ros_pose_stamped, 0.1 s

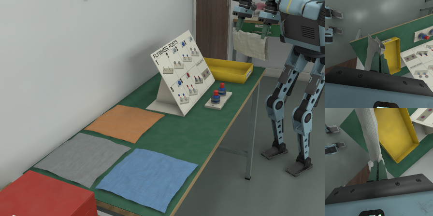R 438 -116 213, 27 0 -96, 96 6 27, 2. L 434 72 212, 26 1 -96, 96 5 26, 2. Base. Camera 1780 1307 721, -45 -77 -46, -85 52 -4
right_pose: {position: {x: 0.4384, y: -0.1162, z: 0.2129}, orientation: {x: 0.678, y: 0.722, z: 0.093, w: 0.102}}
right_gripper: {position: 0.0021}
left_pose: {position: {x: 0.4336, y: 0.0718, z: 0.2117}, orientation: {x: 0.681, y: 0.720, z: 0.095, w: 0.093}}
left_gripper: {position: 0.0021}
base: {forward: 0.0000, left: 0.0000, turn_left: 0.000}

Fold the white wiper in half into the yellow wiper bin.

right_pose: {position: {x: 0.4706, y: -0.1201, z: 0.2128}, orientation: {x: 0.649, y: 0.745, z: 0.111, w: 0.110}}
right_gripper: {position: 0.0030}
left_pose: {position: {x: 0.4516, y: 0.0664, z: 0.2121}, orientation: {x: 0.653, y: 0.741, z: 0.115, w: 0.102}}
left_gripper: {position: 0.0034}
base: {forward: 0.0001, left: 0.0002, turn_left: 0.000}
